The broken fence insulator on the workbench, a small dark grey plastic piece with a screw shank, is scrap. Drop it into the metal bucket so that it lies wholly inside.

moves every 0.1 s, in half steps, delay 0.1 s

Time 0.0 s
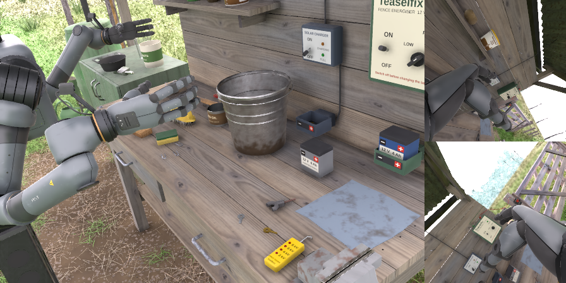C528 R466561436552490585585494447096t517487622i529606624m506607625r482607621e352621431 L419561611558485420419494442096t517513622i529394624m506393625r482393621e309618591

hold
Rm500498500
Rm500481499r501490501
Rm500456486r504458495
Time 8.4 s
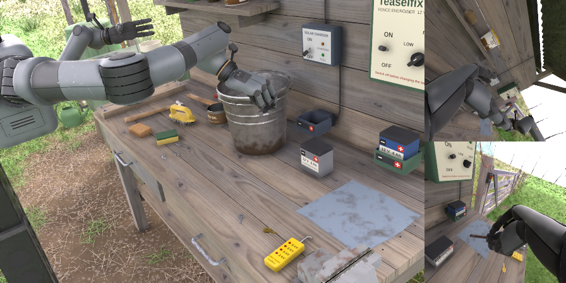C528 R522607499535593514569485429004t515531623i524558625m506545564r486543556e449554431 L419561611558485420419494442096t517513622i529394624m506393625r482393621e309618591

R505462593492464497500t506516496
R505472596492462497500
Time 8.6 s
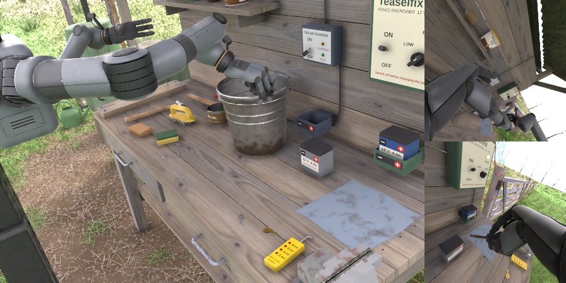C528 R522603509534593516578482440004t515531623i524558625m506545564r486543556e450553434 L419561611558485420419494442096t517513622i529394624m506393625r482393621e309618591

R504480601492462494500
R503488602492464494500
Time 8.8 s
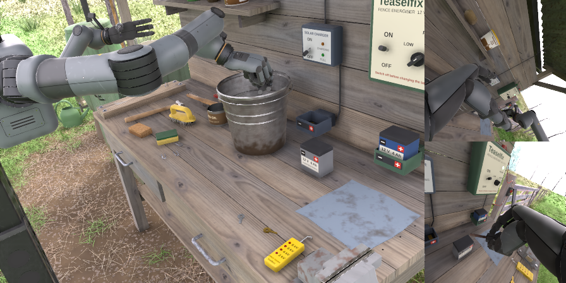C528 R522600520533593518585479452005t517530624i524558625m506545564r486543556e452553439 L419561611558485420419494442096t517513622i529394624m506393625r482393621e309618591

R503492605492462497500
R505496606492462497500
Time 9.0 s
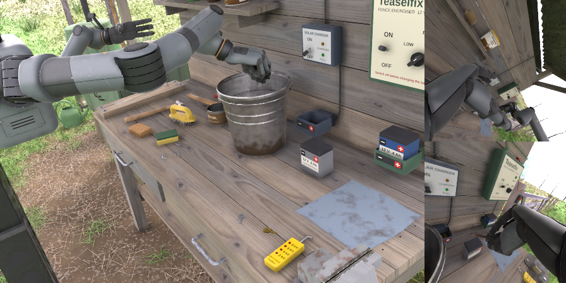C528 R523599531532593519590476465005t517530624i524558625m506545564r486543556e454553445 L419561611558485420419494442096t517513622i529394624m506393625r482393621e309618591

R505498609494464495500
R505500609494464495500
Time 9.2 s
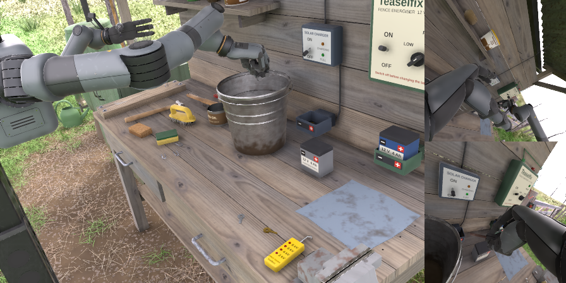C528 R523599542530593521594474478005t517530624i524558625m506545564r486543556e455554451 L419561611558485420419494442096t517513622i529394624m506393625r482393621e309618591

R504502611492464497500
R502508609492466497500
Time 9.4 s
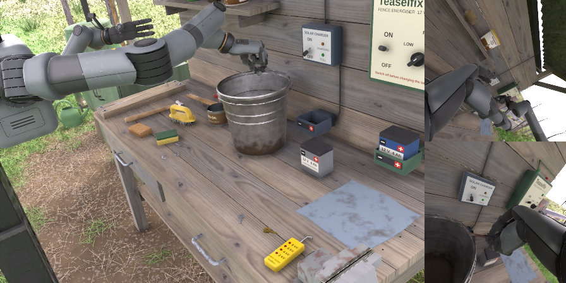C528 R524599557528593522596472495005t517530624i524558625m506545564r486543556e455555463 L419561611558485420419494442096t517513622i529394624m506393625r482393621e309618591

R502516609494468495500
R503528605495472496500
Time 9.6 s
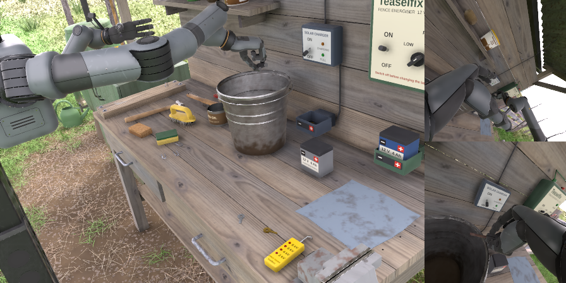C528 R524600569527594523595471508005t517530624i524558625m506545564r486543556e455556472 L419561611558485420419494442096t517513622i529394624m506393625r482393621e309618591

R505544599495476496500
R504564585497484498500
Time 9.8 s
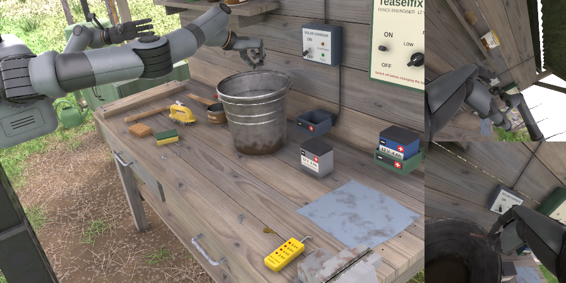C528 R524603577526594523594470515005t517530624i524558625m506545564r486543556e454557477 L419561611558485420419494442096t517513622i529394624m506393625r482393621e309618591

R504582569
R503590548
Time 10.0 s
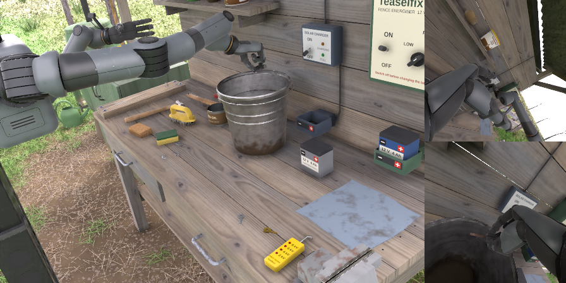C528 R524610586525594523593470520005t517530624i524558625m506545564r486543556e450560488 L419561611558485420419494442096t517513622i529394624m506393625r482393621e308618591

R500590528
R500580513
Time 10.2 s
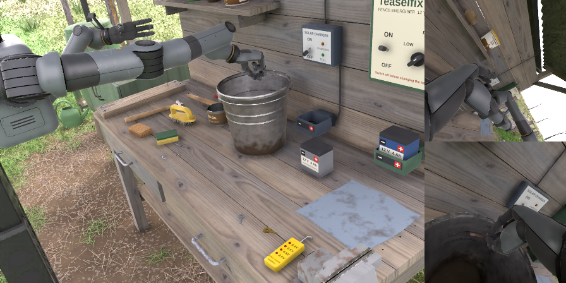C528 R524620591525594524593470520005t517530624i525558625m506545564r486543556e445563498 L419561612558485420419493442096t517513622i529394624m506393625r482393621e308618591

R502566504
R501540498
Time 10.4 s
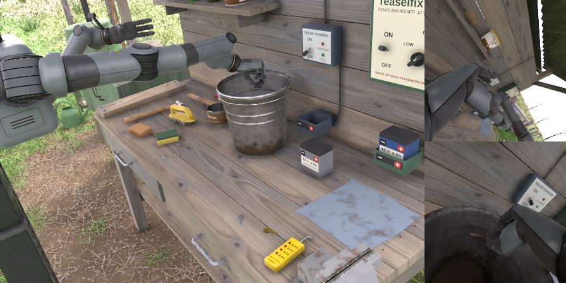C528 R524628593525594524593470520005t517530624i524558625m506545564r486543556e440567504 L419561611558485420419494442096t517513622i529394624m506393625r482393621e308618591

R498516499
hold
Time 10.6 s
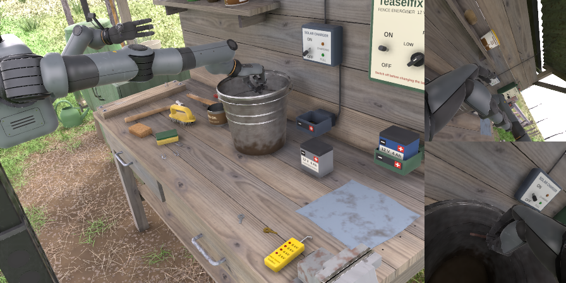C528 R524631593526594524593469519005t517530624i524558625m506545564r486543556e436568509 L419561611558485420419494442096t517513622i529394624m506393625r482393621e309618591

hold
Rt503513496i499488495
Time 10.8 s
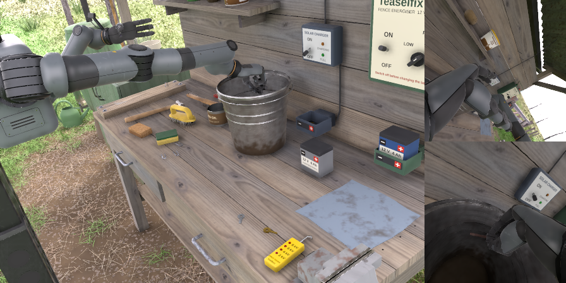C528 R524631592526594524593469519005t517530624i524558625m506545564r486543556e436568509 L419561611558485420419494442096t517513622i529394624m506393625r482393621e309618591

Rt501505499i500495499
Rt500499500i500501500
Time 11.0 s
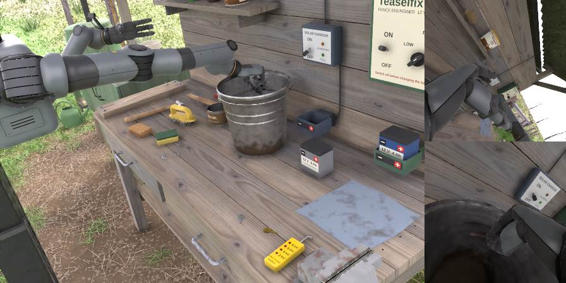C528 R525631592526594524593469519005t517530624i525558625m506545564r486543556e436568509 L419561611558485420419494442096t517513622i529394624m506393625r482393621e309618591

Rt500499500i500501500
Rt500498500i500501500
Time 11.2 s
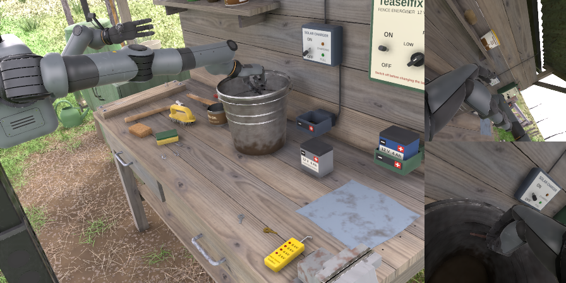C528 R524631592526594524593469519007t517529624i525560625m506545564r486543556e436568509 L419561611558485420419494442096t517513622i529394624m506393625r482393621e309618591

Rt500498500i500502500
Rt501495500i501506500m500500501r500499501
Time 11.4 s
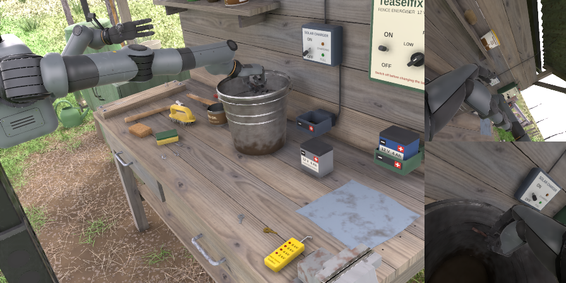C528 R524631592526594524593469519008t517528624i525560625m506545564r486543556e436568509 L419561611558485420419494442096t517513622i529394624m506393625r482393621e309618591

Rt500493500i501509500m500499505r500499505
Rt500496500m500500506
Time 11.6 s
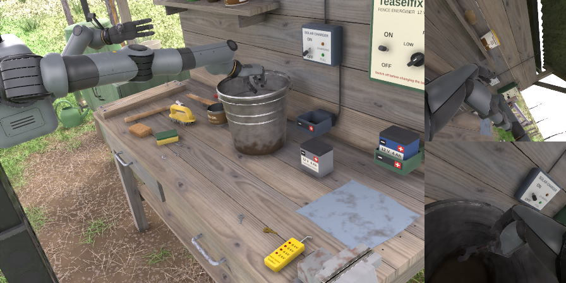C528 R525631592526594524593469519014t517524624i525565625m506545565r486542557e436568509 L419561611558485420419494442096t517513622i529394624m506393625r482393621e309618591

Rm500500506r500499505
Rm500500506r500499505
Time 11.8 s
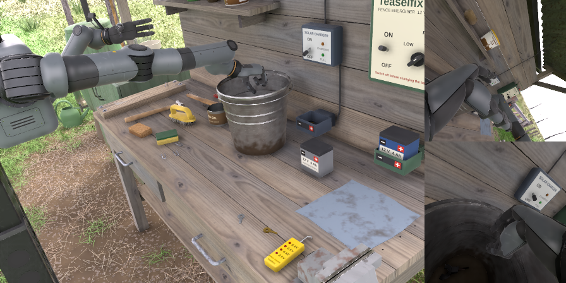C528 R524631592526594524593469519018t517522624i526569625m506545569r487542561e436568509 L419561611558485420419494442096t517513622i529394624m506393625r482393621e309618591

Rm500499505r500499505
R500498500i500501500r500499504
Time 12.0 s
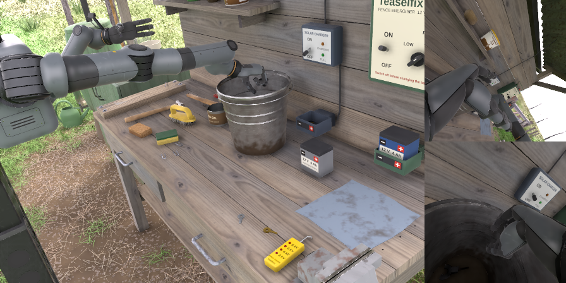C528 R524631592526594524593469519018t517522624i526570625m506544572r487541563e436568509 L419561611558485420419494442096t517513622i529394624m506393625r482393621e309618591

R500480500t500494500i501506500m500500502
R498458499t500488500i501512500
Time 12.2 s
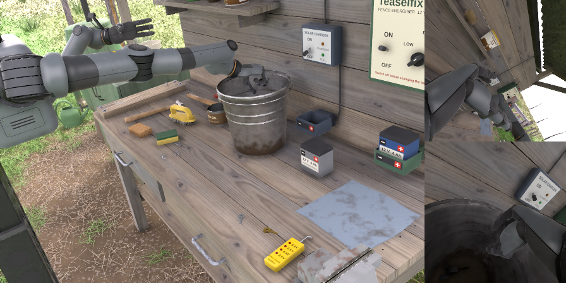C528 R524631593526594524593469519018t517522624i526570625m506544574r487541566e436568509 L419561611558485420419494442096t517513622i529394624m506393625r482393621e309618591

R497436495t500484500i502516500
R493422492t500482500i502518500
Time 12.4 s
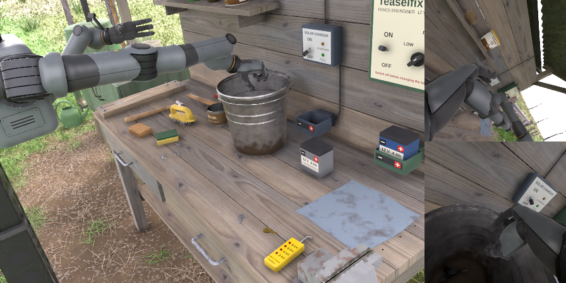C528 R524625592526594524593469519029t517515624i526578625m506544575r487541566e440567505 L419561612558485420419494442096t517513622i529394624m506393625r482393621e309618591

R487410487t500481500i502518500
R479406481t500484499i501516499
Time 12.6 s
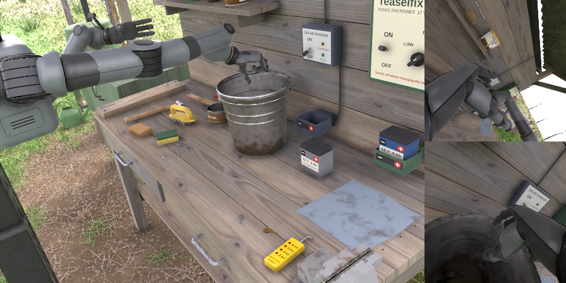C528 R524616591526594524593469519046t517504624i527589625m506544575r487541566e444563500 L419561611558485420419494442096t517513622i529394624m506393625r482393621e309618591

R470412474500500500500t500486498i501511499
R461422466i501508499
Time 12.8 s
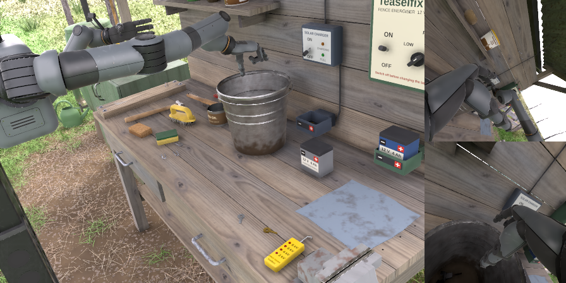C528 R521606589526593524593469519062t517494624i528600625m506544575r487541566e448559493 L419561611558485420419494442096t517513622i529394624m506393625r482393621e309618591

R457440461
R457458458
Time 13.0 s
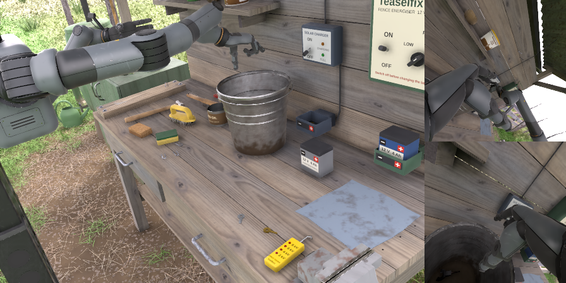C528 R516599585526593524593469519069t517488622i529605624m506544575r487541566e451555486 L419561611558485420419494442096t517513622i529394624m506393625r482393621e309618591

R459476462
R464486469
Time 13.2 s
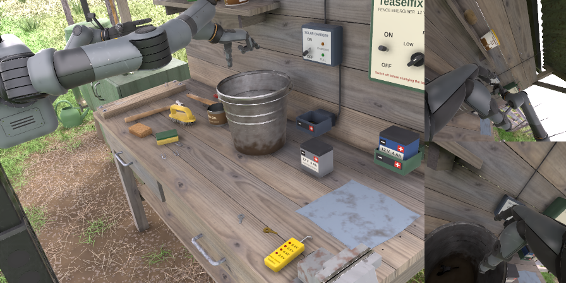C528 R511594579526593524593469519070t517487622i529604624m506544575r487541566e454551476 L419561611558485420419494442096t517513622i529394624m506393625r482393621e309618591

R477494481
R492498494
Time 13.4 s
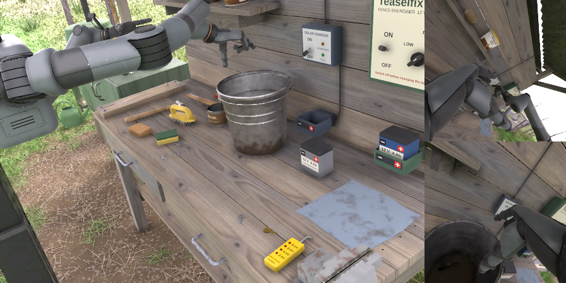C528 R508594577526593524593469519070t517487622i529604624m506544575r487541566e454551474 L419561611558485420419494442096t517513622i529394624m506393625r482393621e309618591

hold
hold
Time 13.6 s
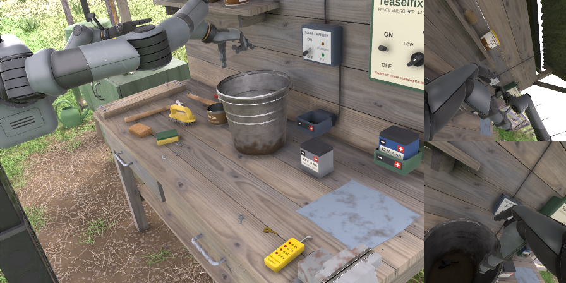C528 R508594577526594524593469519070t517487622i529604624m506544575r487541566e455550473 L419561611558485420419494442096t517513622i529394624m506393625r482393621e309618591

hold
hold
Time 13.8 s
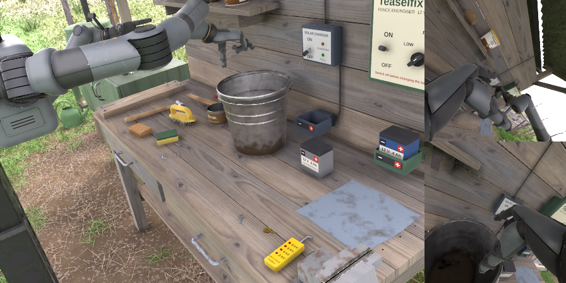C528 R508594577526594524593469520070t517487622i529604624m506544575r487541566e455550473 L419561611558485420419494442096t517513622i529394624m506393625r482393621e309618591

hold
hold
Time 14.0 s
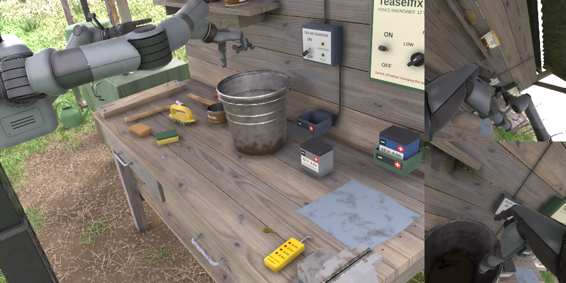C528 R508594577526594524593469520070t517487622i529604624m506544575r487541566e455550473 L419561611558485420419494442096t517513622i529394624m506393625r482393621e309618591

hold
hold
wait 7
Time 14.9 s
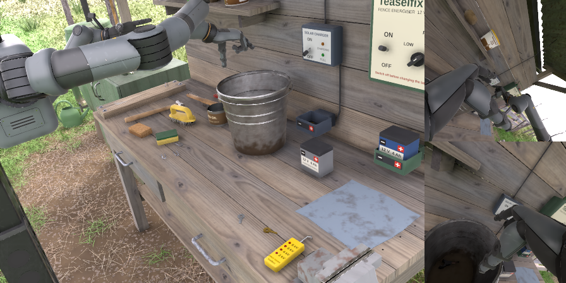C528 R508594577526594524593469520070t517487622i529604624m506544575r487541566e455550473 L419561611558485420419494442096t517513622i529394624m506393625r482393621e309618591

hold
hold
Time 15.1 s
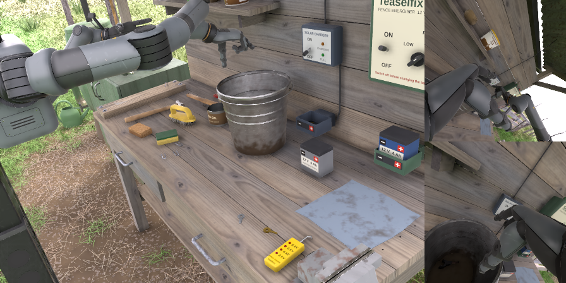C528 R508594577526594524593469520070t517487622i529604624m506544575r487541566e455550473 L419561611558485420419494442096t517513622i529394624m506393625r482393621e309618591

done
